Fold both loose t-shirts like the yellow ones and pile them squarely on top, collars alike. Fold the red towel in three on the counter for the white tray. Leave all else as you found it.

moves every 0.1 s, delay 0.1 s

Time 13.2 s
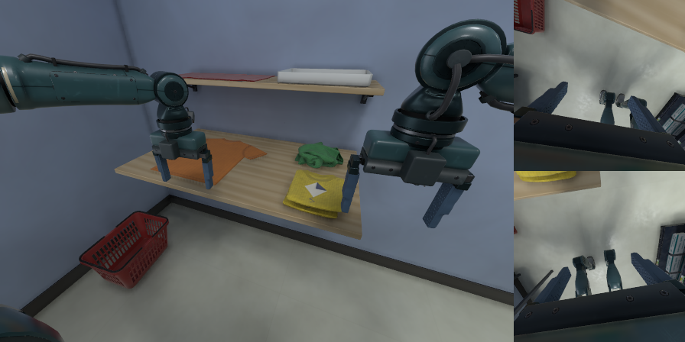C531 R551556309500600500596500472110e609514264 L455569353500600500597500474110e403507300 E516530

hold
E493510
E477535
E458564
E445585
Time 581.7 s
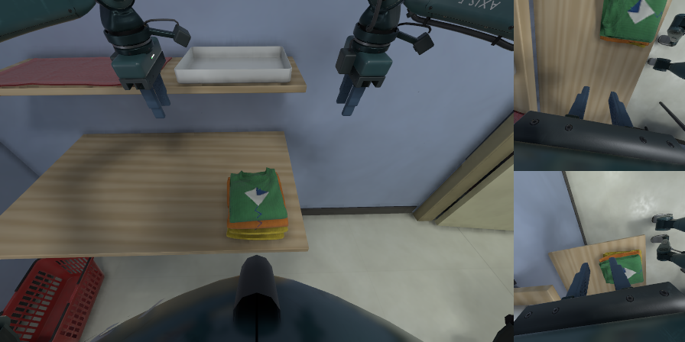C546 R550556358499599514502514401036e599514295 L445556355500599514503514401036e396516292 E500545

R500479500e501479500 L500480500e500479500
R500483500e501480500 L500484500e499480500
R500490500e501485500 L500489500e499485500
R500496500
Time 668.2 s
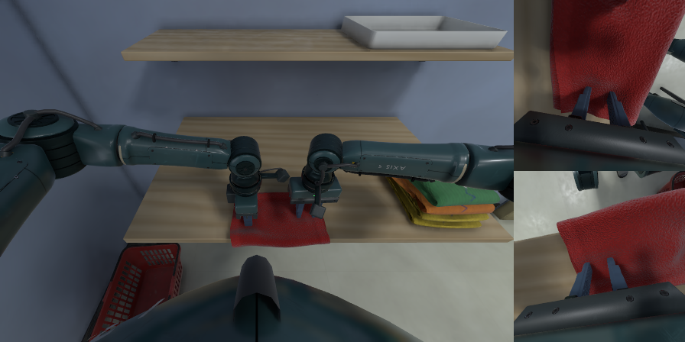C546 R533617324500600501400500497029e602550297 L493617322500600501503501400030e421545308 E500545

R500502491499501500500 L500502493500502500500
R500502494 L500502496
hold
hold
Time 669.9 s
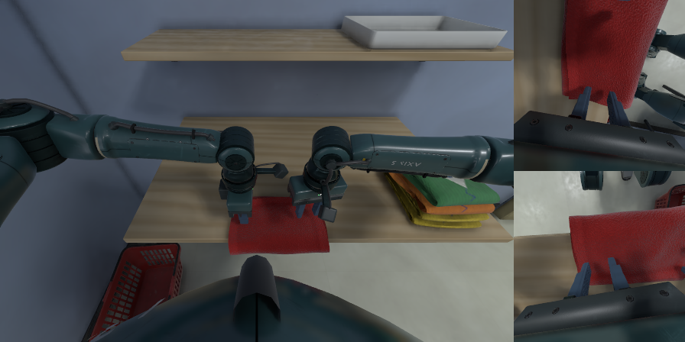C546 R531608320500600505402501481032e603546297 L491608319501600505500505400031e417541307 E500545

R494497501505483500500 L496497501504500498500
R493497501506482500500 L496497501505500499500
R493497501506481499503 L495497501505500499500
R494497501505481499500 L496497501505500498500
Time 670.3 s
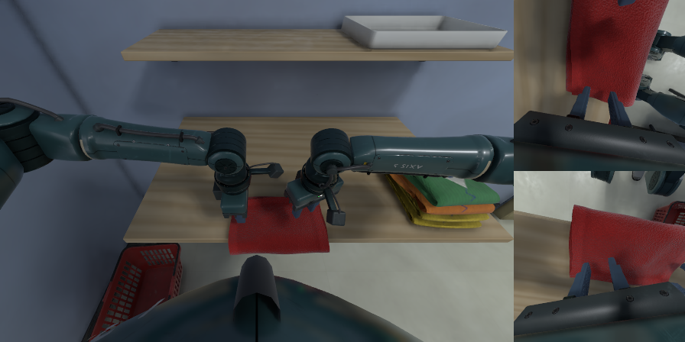C546 R528607320497599513410503456032e603545297 L489607320504599512500512401033e413540306 E500545

R494497501505483499500 L496497501505500498503
R494497501505484500500 L496497501505500499500
R495497501504484499500 L496497501504500499500
R496497501504486499500 L496497501504500499500
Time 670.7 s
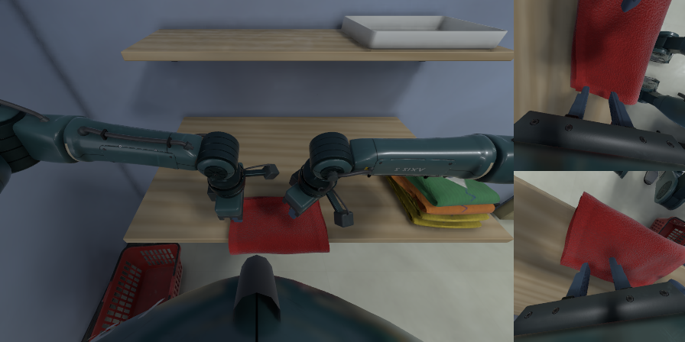C546 R526606321494598520425508434035e603545298 L487605320506598519500519402036e410539304 E500545

R496497501504487499500 L496497501504500499500
R496497501504486498503e500495501 L497497500504501499500
R496497501505486498500e497492502 L497497501504501499500
R495497501505487498500e498494502 L496497501504500499503e493496498
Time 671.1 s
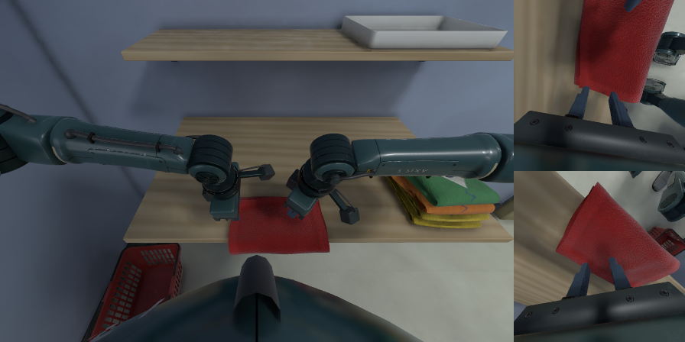C546 R524604321491597524441514421038e602543298 L486604321508597525500525403036e407538303 E500545

R496497500505487497500 L496497501504500499500e494496497
R497497500505487497500 L497497500504500499500e495498498
R497497501505487497500 L497498500504500498500e494500497
R496497501506487497503 L497497501504501498500
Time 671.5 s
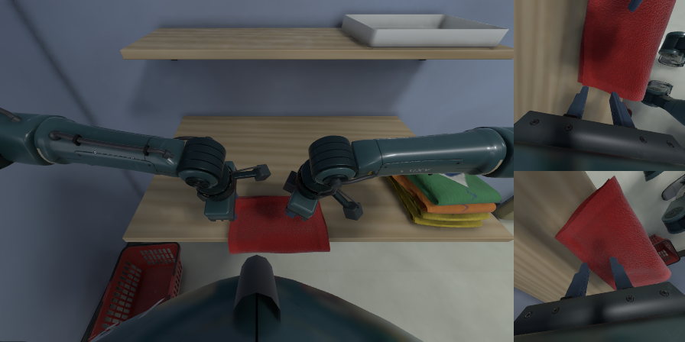C546 R522603321490595529458523412038e602541298 L484602321509595531500531405039e405538302 E500545

R496499500506487496500 L497499501504501499500
R496497501506487496503 L497498501504500499503
R497497501507487496500 L496498500504500499500
R497498501507487496500 L496498500504501499504
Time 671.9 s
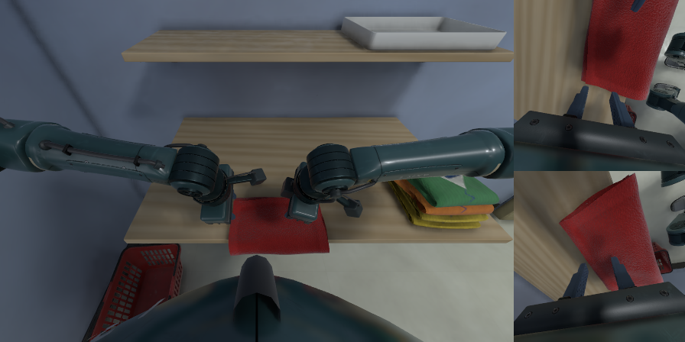C546 R521603322488593535477532408043e601540299 L483602321512592536500537407039e403538300 E500545

R497498501506489496500 L497498501504501499500
R497498501505490497500 L498498501503500499500
R498499500503493498500 L498499500502500500500
R499500500502495498500 L499500500502500500500
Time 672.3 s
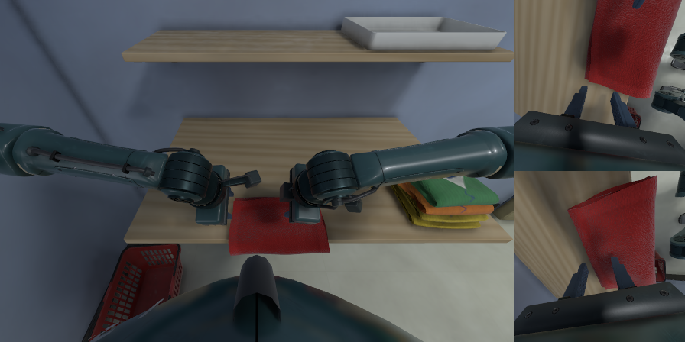C546 R519602322487590542495542409043e600539299 L482602322513590541500542409043e400538299 E500545

hold
hold
hold
B496499500
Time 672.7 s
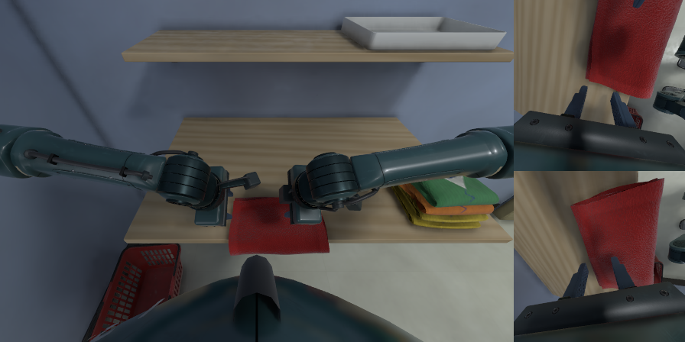C546 R519602322486589543500543410043e600539299 L481602322513589543500543410043e400539299 E500545

B486495500
B471489500
B458484500
B449482500
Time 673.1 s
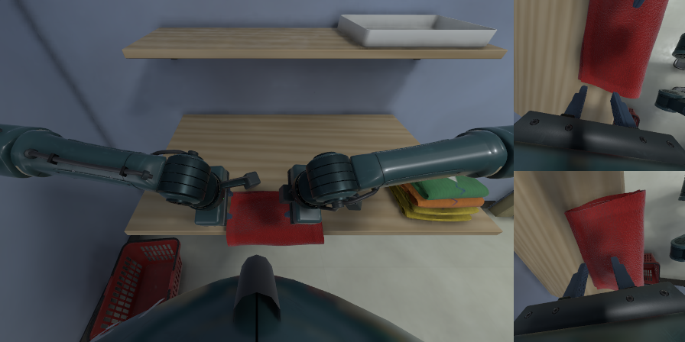C546 R519602322486589543500543410043e599539301 L482602322513589543500543410043e399539301 E500545

B447481500
B450482500
B459485500
B473490500
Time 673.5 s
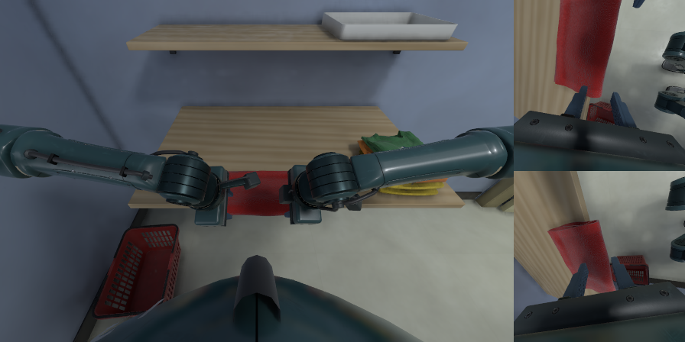C546 R519602322486589543500543410043e599539302 L481601322513589543500543410043e399539301 E500545

B488496500
L499501502
hold
hold
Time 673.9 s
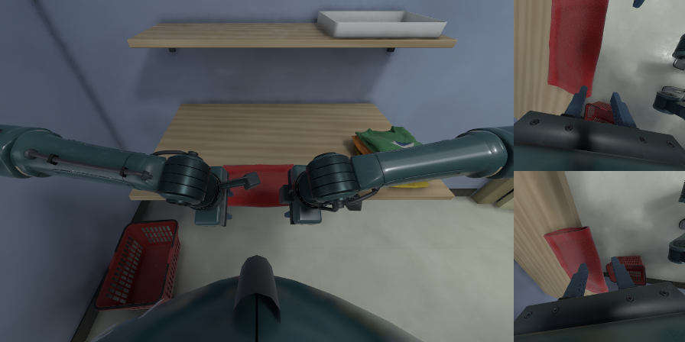C546 R519602322486589543500543410043e600539299 L481602322513589543500543410043e400539299 E500545

hold
hold
hold
R500502500 L500502500
R500508500e500508500 L500508500e500508500
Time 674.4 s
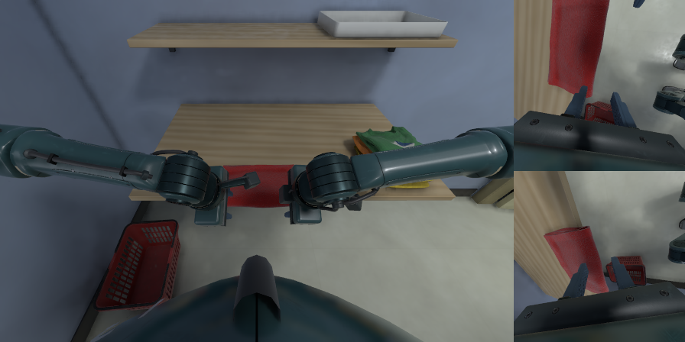C546 R519602322486589543500543410043e600539299 L481602322513589543500543410043e400539299 E500545

R500516500e500516500 L500516500e500516500
R500523500e500522500 L500523500e500522500
R500525500e500523500 L500525500e500523501
R500524500e500523500 L500524500e500523500
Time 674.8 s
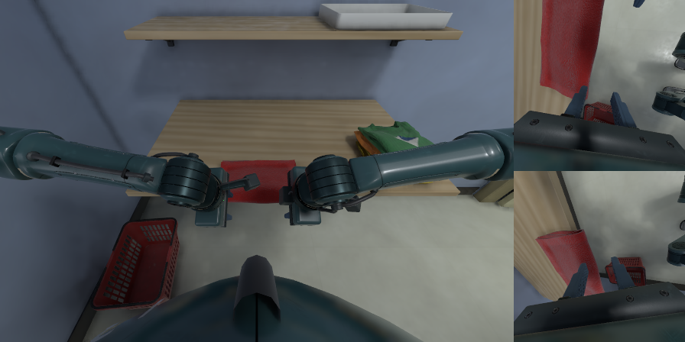C546 R519603322486589543500543410043e600538299 L481603322513589543500543410043e400538299 E500545

R500521500e500522500 L500521500e500522500
R500515500e501518500 L500515500e500518500
R500507500 L500507500
hold
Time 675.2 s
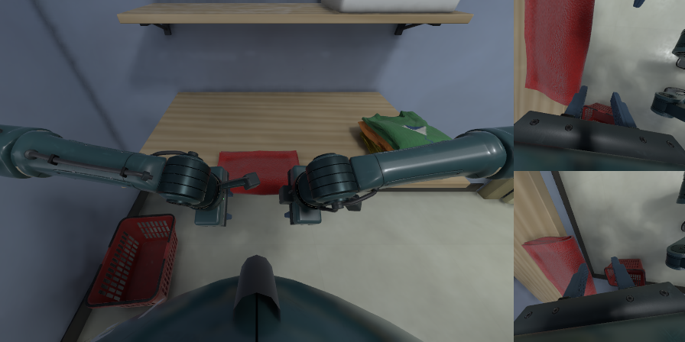C546 R519602322486589543500543410043e600538299 L481601322513589543500543410043e400538299 E500545

hold
hold
hold
R500502501502500500506 L500502501502500500506
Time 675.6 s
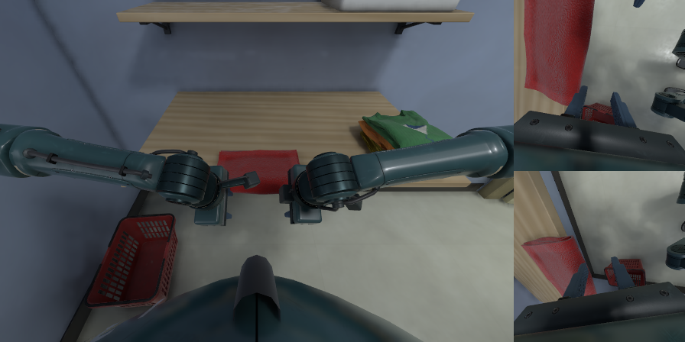C546 R519602322486589543500543410043e600538299 L481601322513589543500543410043e400538299 E500545

R500503503505500500516 L500503503505500500516
R500505505509500500500 L501505505509500500500
R501506506511500500516 L501506507511500500516
R501506508512500500500 L500507509512500499500
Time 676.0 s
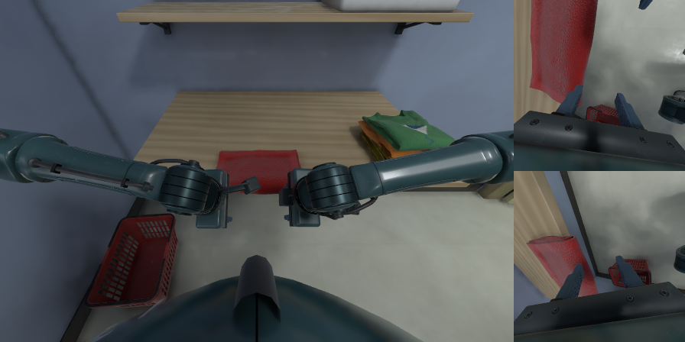C546 R519603324486585551500552414063e600540300 L481603324513585551500552414064e400540299 E500545

R501506511513500500511 L500506511513500499511
R500506511513499500500 L499505511512500500500
R500504512511499500507 L500504512511500500507
R500503513509500500500 L500503514509500500500
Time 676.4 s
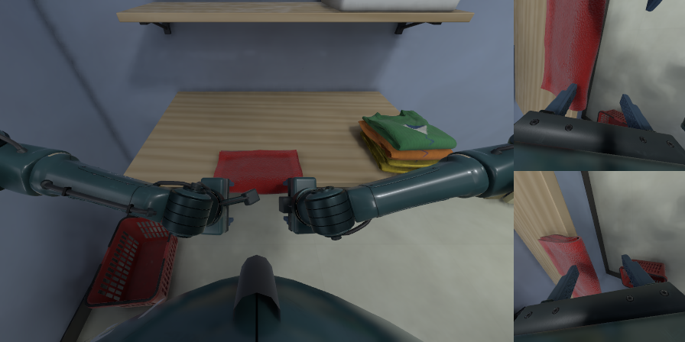C546 R519605328485574566500566425083e599545300 L481605328514574566500566425083e401545299 E500545

R500502514508500500505 L500503514508500500505
R500502515507500500500 L500502515507500500500
R500501516506500500500 L500501516506500500500
R500501516504500500500 L500501516504500500500e501499501
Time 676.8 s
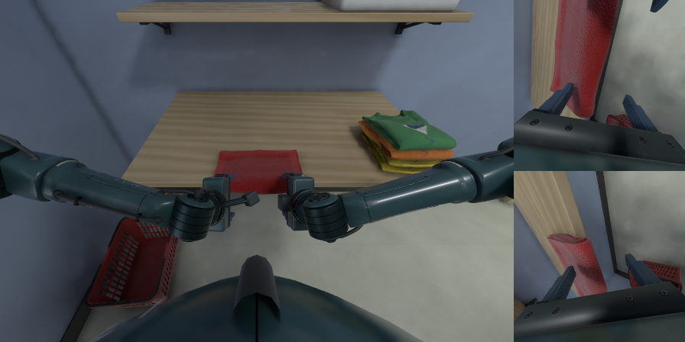C546 R519606334486566574500574433090e599548300 L481606335513566574500574433091e402548299 E500545

R500501516503500500500 L501501516503500500500e502497502
R500500517 L501500518
R501500518e497494502 L500499519
R501499517 L500498517
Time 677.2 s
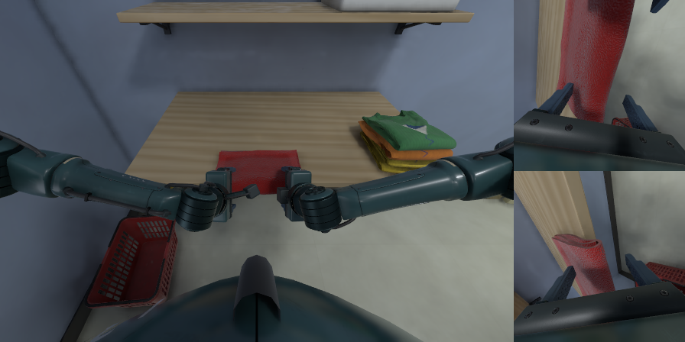C546 R519607342486563576500577436090e598548300 L481607342513563576500577436091e403547300 E500545

R500498515 L500499515
R500498510 L500499509
R500498504500500500484 L499498504500500500484
R500497499 L500497499
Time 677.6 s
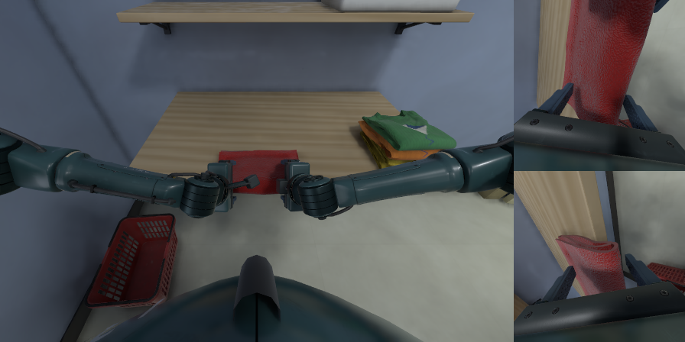C546 R519606347486563576500577436090e597546301 L481606347513564576500577436091e403546300 E500545

R500496496500500500473 L500496496500500500469
R500496495 L500496495
R500496496500500500479 L500496495500500500474
R500495496 L500496496
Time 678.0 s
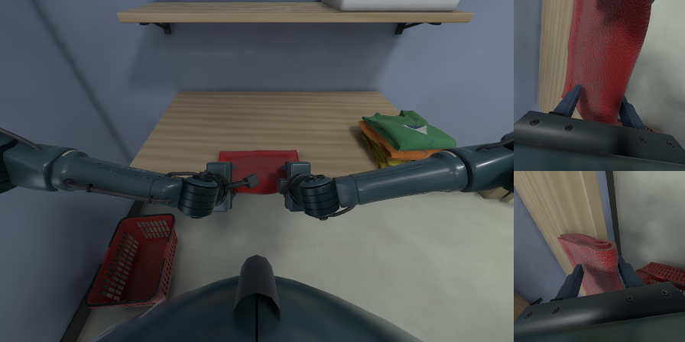C546 R519604345485563576500577436055e598545301 L481604346513564576500577436059e403546300 E500545

R500495496500500500485 L500495496500500500481
R500495496 L500495496
R500496496500500500489 L500496497500500500489
R500497497 L500496497
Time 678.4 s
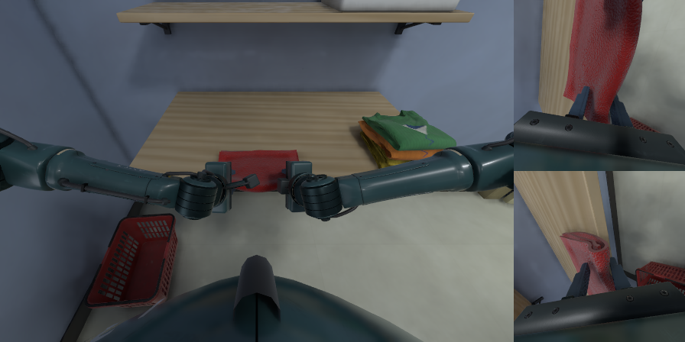C546 R519602344486563576500577436031e598545300 L481603344513564576500577436032e402545300 E500545

R500497498500500500492 L500497497500500500493
R500497498 L500498498
R500498498500500500492 L500498498500500500490
R500499498 L500499498500500500490
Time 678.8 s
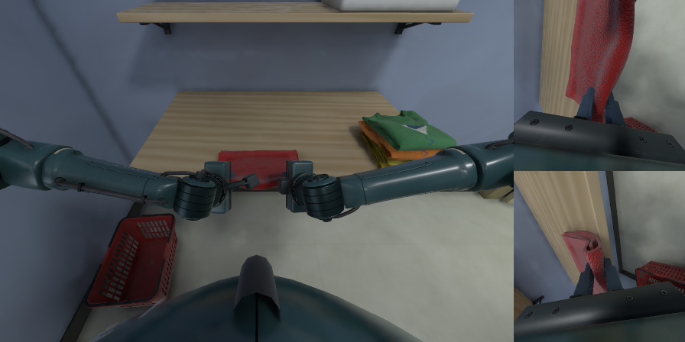C546 R519601343485563576500577436015e599544300 L481601343514564576500577436016e402544300 E500545

R500500498500500500494 L500500498500500500494
R500501497 L500501498
L500501497500500500495
R500501498
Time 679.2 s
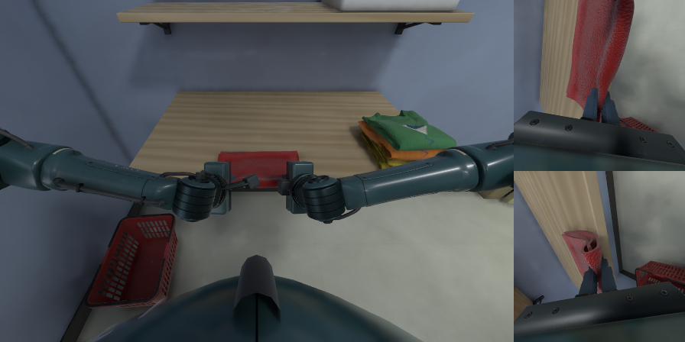C546 R519601342485563576500577436008e599544300 L481601342514564576500577436008e402544300 E500545

R500501498 L500501499
R500501499
hold
hold
hold
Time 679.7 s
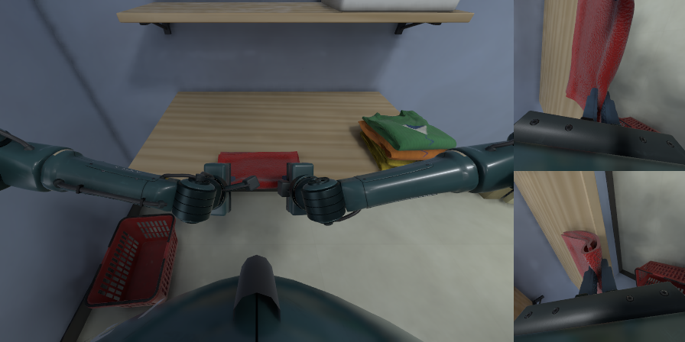C546 R519601341485563576500577436008e599544300 L481601342514564576500577436008e402545300 E500545

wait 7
R499496501499500500500 L500496500499500500500
R499491502497500500500 L500492500497500500500
R500485502496500500500 L500486501496500500500
R501481502495501500500 L500482502495500500500e497481500
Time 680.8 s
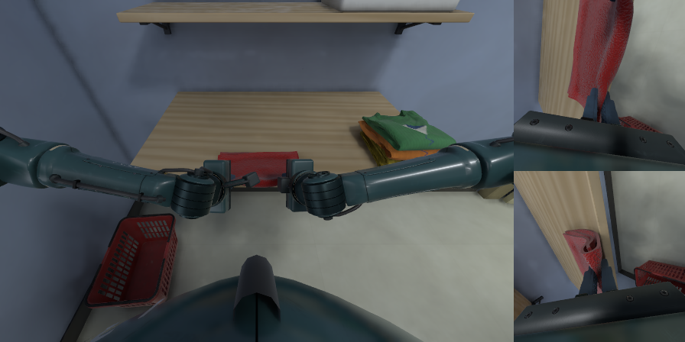C546 R519599342486566574500575434008e599543300 L481599341513566574500575434008e402543300 E500545

R500477502493501499500 L499477502493501500500
R500475503492501499500 L499474502492500500500
R500473502492500500500e503477497 L500473502493500500500
R500473501492500500500e502476497 L501473501493500501500
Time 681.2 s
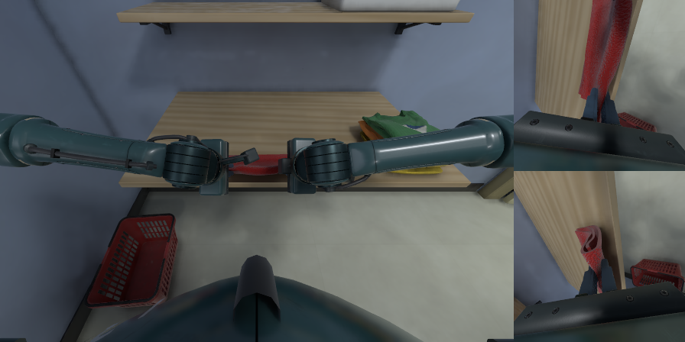C546 R519589343487573567500568427008e599535300 L481589342514573567500568426008e400535299 E500545

R500473501492500500500 L500473501492500501500
R500473501492500500500 L500473501492500500500
R500473500493500500500 L500473501492500500500
R500472500493500500500 L500472501493500500500
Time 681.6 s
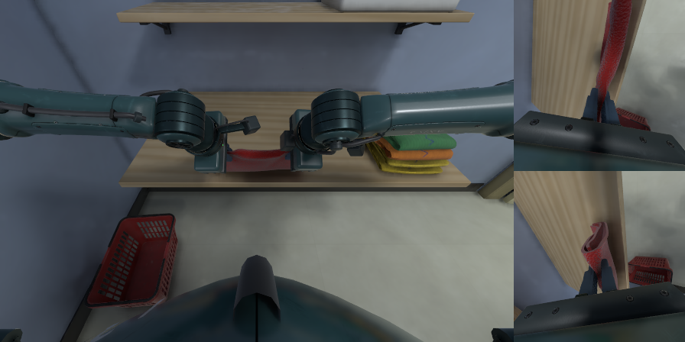C546 R519577343487580559500559419008e600527299 L481577343514580559500559419008e400527298 E500545

R500472500494500500500 L500472500495500500500
R500472501496500500500 L500473500496500500500
R500472501497500500500 L500472501497500500500e503484497
R500472502497500500500 L500472502497500500500
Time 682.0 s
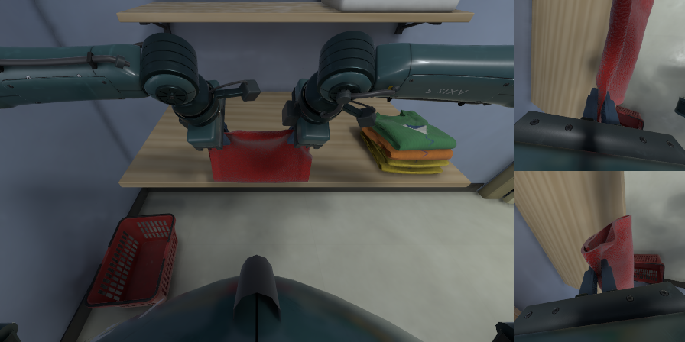C546 R519565343487584552500553415008e599521297 L481565343514584552500553415008e400521297 E500545

R500472502 L500472502
R500472502498500500500 L500472503498500500500
R500472502e496485497 L500472503
R500472503 L500472503
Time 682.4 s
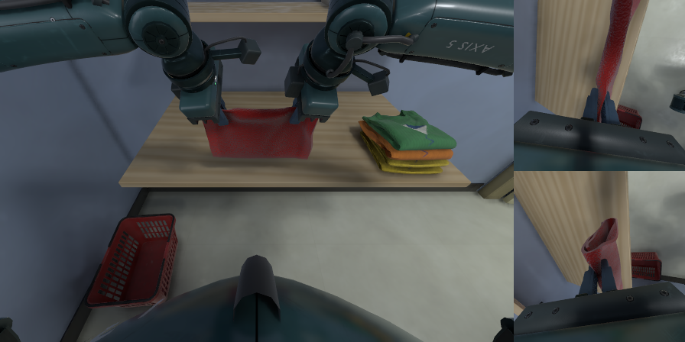C546 R519553344486586550500550413008e598515297 L481553344514586550500550414008e402515295 E500545

R499471503 L499472503
R500471503 L500472503
R500472503501501500500 L500472503
R500472503 L500472504501500500500e506485496
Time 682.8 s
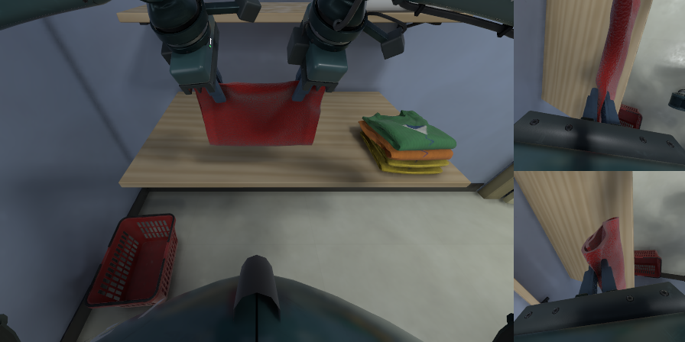C546 R519541345487586550500550414008e596510295 L481541345514586550500550413008e403510295 E500545

R500475503501500500500 L500475504502500500500e505487496
R500478503502500500500 L500478503502500500500
R500484503 L500483502
R500488502501500500500 L500488502501500500500
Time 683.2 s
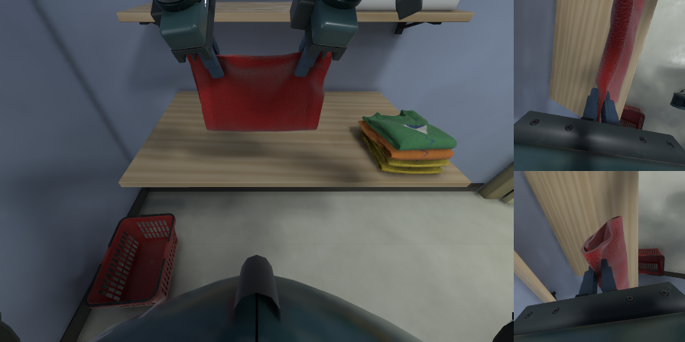C546 R519530346487585552500552415008e594505295 L481530346514584552500552415008e405505293 E500545

R500494501 L500495501
hold
hold
hold
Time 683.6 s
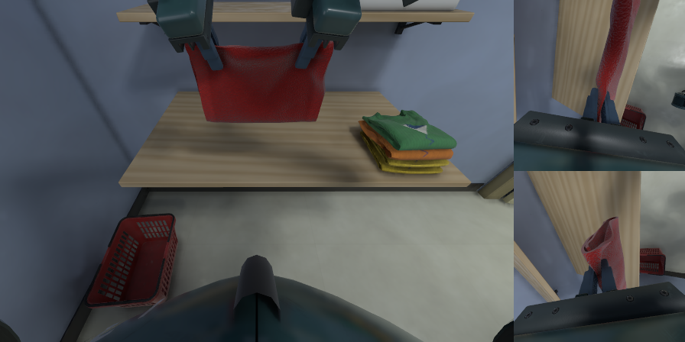C546 R519528347487584552500553415008e594504294 L481528346514584552500553415008e406504293 E500545

L500500500
hold
hold
hold
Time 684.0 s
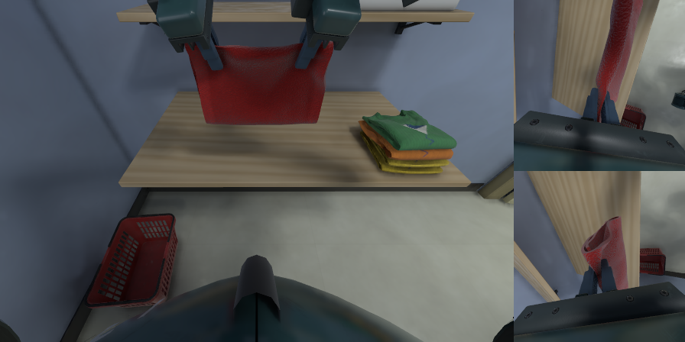C546 R519528347487584552500553415008e594504294 L481528347514584552500553415008e406504293 E500545

hold
hold
hold
hold
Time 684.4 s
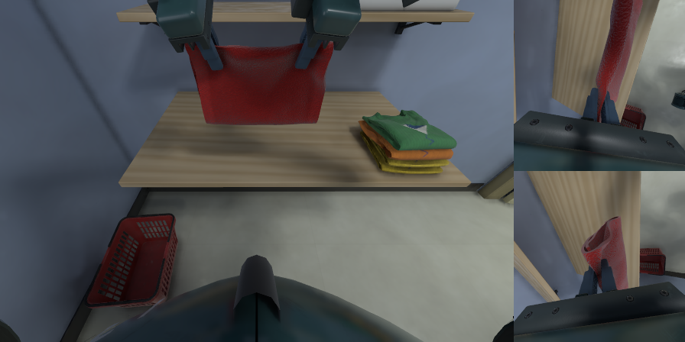C546 R519528347487584552500553415008e594504294 L481528347514584552500553415008e406504293 E500545

hold
hold
hold
hold
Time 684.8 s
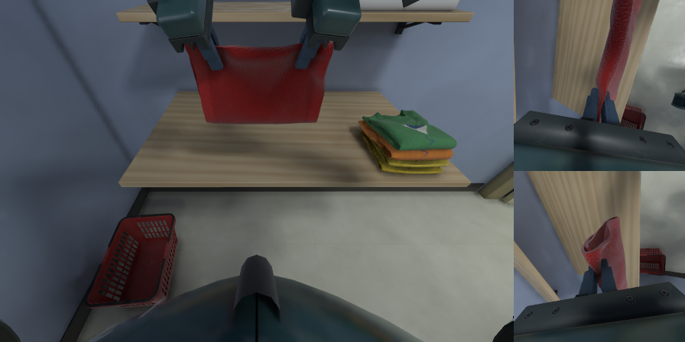C546 R519528347487584552500553415008e594504294 L481528347514584552500553415008e406504293 E500545

R500498500 L500498500
R500494500e501492499 L500494500e501493500
R500488500e501486499 L500488500e500487500
R500483499e501482499 L500483500e500482500
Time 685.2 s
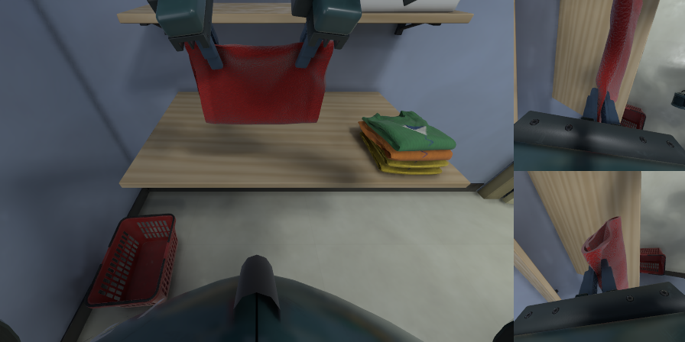C546 R519528347487584552500553415008e593505294 L481528347514584552500553415008e406505293 E500545

R500480500e500481500 L500481500e500480500
R500476500e500478500 L500476500e501477500
R500474500e499476499 L500473500e502476500
R500476500e500478499 L500475500e501478500
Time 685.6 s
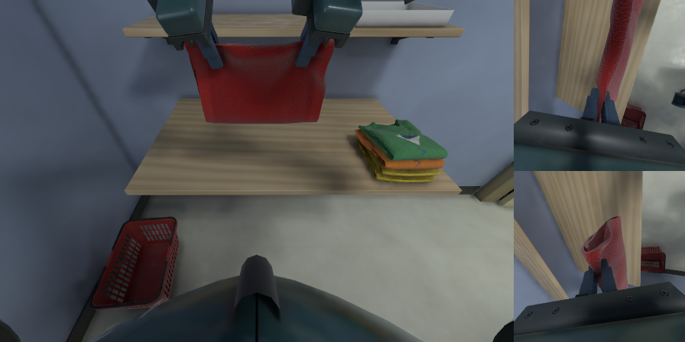C546 R519527347487584552500553415008e593505294 L481527347514584552500553415008e406505293 E500545

R500479500e500480500 L500479500e501479500
R500480500e500480500 L500480500e500479500
R500479500e500479500 L500479499e500479500
R500479500e501479500 L500480499e500479500
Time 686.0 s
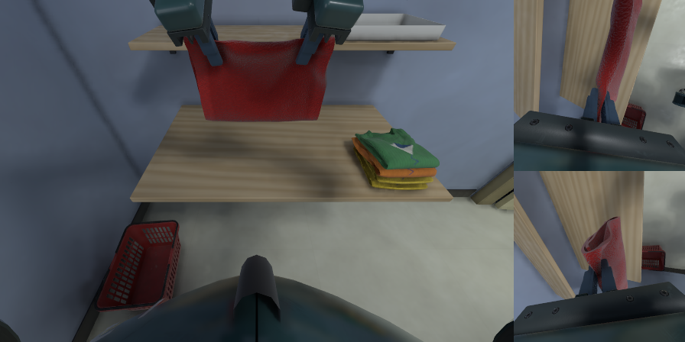C546 R519527347487584552500553415008e593504294 L481527347514584552500553415008e406504293 E500545

R500479500e501479500 L500480500e500479500
R500478500e501479500 L500478501e501479500
R500480500e501480500 L500479500e501480500
R500481500e501480500 L500481500e500480500
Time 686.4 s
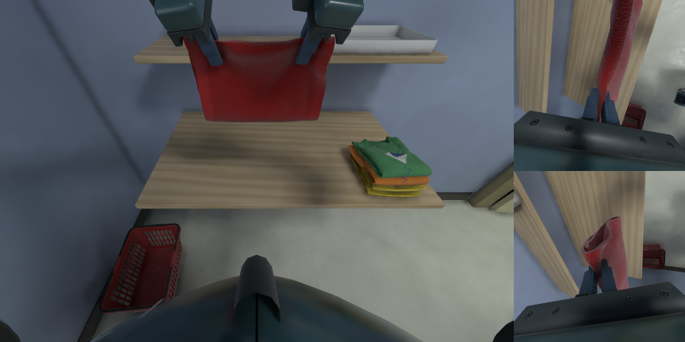C546 R519526347487584552500553415008e593504294 L481526347514584552500553415008e406504293 E500545

R500480500e501479500 L500480500e500479500
R500479500e501479500 L499479500e500479500
R500478499e500479500 L500478500e500479500
R500479499e500479500 L500479500e501479500
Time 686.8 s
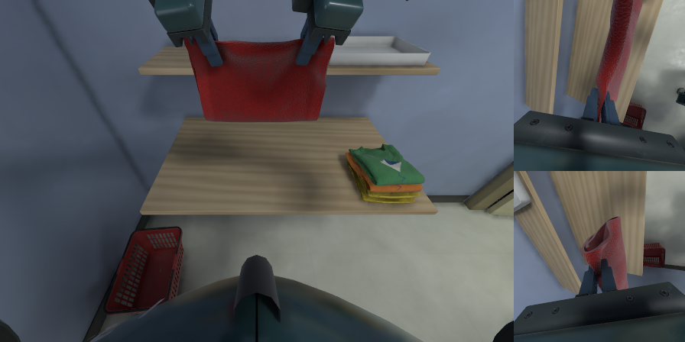C546 R519527347487584552500553415008e593505294 L481527347514584552500553415008e406505293 E500545

R500480500e501480500 L500480500e501479500
R500480500e500480500 L500480499e500480500
R500480500e500480500 L500480500e500480500
R500480500e500480500 L500480500e501480500
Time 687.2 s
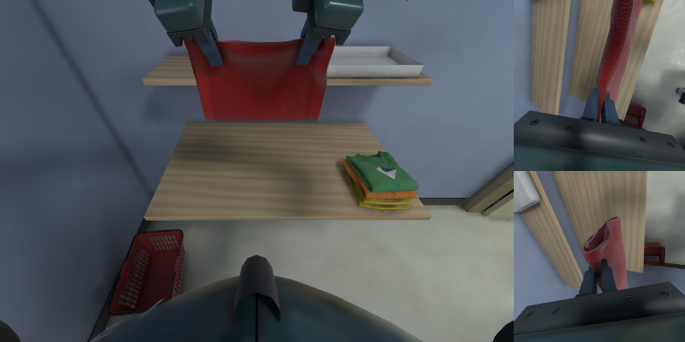C546 R519527347487584552500553415008e593504294 L481527346514584552500553415008e406504293 E500545

R500481500e501480500 L500481500e500480500
R500481500e501480500 L500482500e500480501
R500484500e502481500 L500485500e499481501
R500489500e502486500 L500489500e499486501
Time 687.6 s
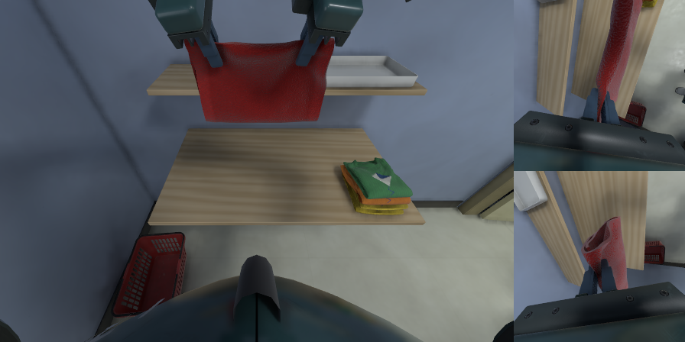C546 R519527347487584552500553415008e593505294 L481528347514584552500553415008e406505293 E500545

R500494500 L500494500
hold
L499499500
hold
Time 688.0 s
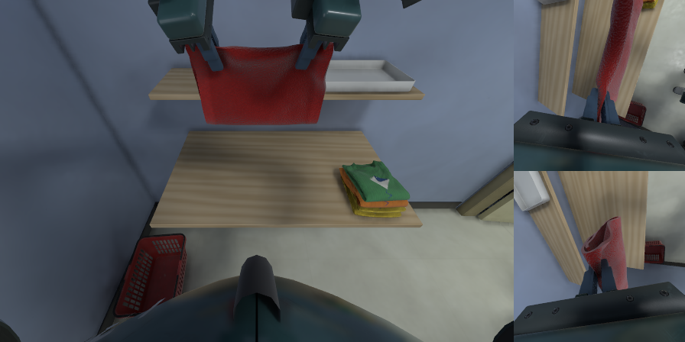C546 R519528347487584552500553415008e594504294 L481529347514584552500553415008e406504293 E500545

hold
hold
B501500500
B502498500
B504494500
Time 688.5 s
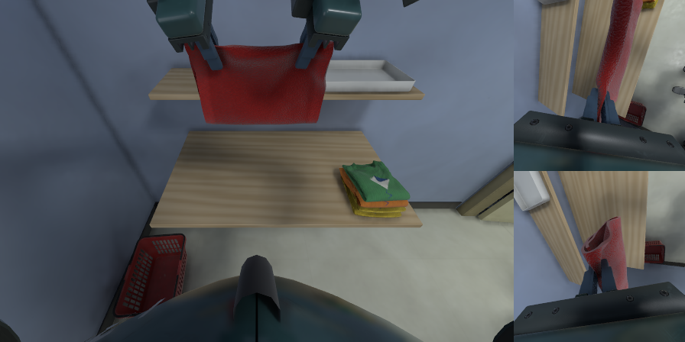C546 R519528347487584552500553415008e594504294 L481528347514584552500553415008e406504293 E500545

B506490500
B508487500
B510484500
B512481500
